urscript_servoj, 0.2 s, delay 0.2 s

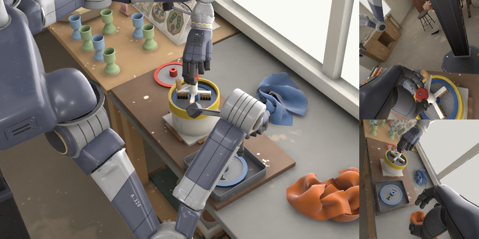R joints 73 54 -53 108 77 -98 -26, 423 -292 300, 0 0 -100, 71 70 0, 39, tips 15 20 124, 24 74 125, 7 74 125, -10 40 66, -21 39 60. L joints 13 80 -87 42 116 -97 -109, 525 68 204, -1 0 -100, 74 68 -1, 25, tips 16 -26 124, 24 -67 125, 6 -65 125, -10 -42 56, -22 -41 51. Torso joints 652. Base. Camera -134 -1003 1253, 35 63 -70, 84 -54 -6
servoj([1.2722, 0.9355, -0.9216, 1.8919, 1.3499, -1.7038, -0.4477]) # right
rq_move(150) # right
set_thumb([0.015, 0.020, 0.124]) # right
set_index([0.024, 0.074, 0.125]) # right
set_middle([0.007, 0.074, 0.125]) # right
set_ring([-0.010, 0.040, 0.066]) # right
set_little([-0.021, 0.039, 0.060]) # right
servoj([0.2278, 1.3918, -1.5171, 0.7248, 2.0278, -1.6859, -1.8938]) # left
rq_move(189) # left
set_thumb([0.016, -0.026, 0.124]) # left
set_index([0.024, -0.067, 0.125]) # left
set_middle([0.006, -0.065, 0.125]) # left
set_ring([-0.010, -0.042, 0.056]) # left
set_little([-0.022, -0.041, 0.051]) # left
set_torso([0.652])
set_base([0.000, 0.000, 0.0000])

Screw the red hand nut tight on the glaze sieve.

set_index([0.024, 0.073, 0.125]) # right
set_ring([-0.010, 0.041, 0.066]) # right
servoj([0.3877, 1.3638, -1.5096, 0.9490, 2.0129, -1.4658, -1.5462]) # left
rq_move(160) # left
set_thumb([0.016, -0.021, 0.124]) # left
set_index([0.024, -0.072, 0.125]) # left
set_middle([0.006, -0.071, 0.125]) # left
set_ring([-0.010, -0.042, 0.059]) # left
set_little([-0.021, -0.040, 0.055]) # left
set_base([0.000, 0.000, -0.0001])
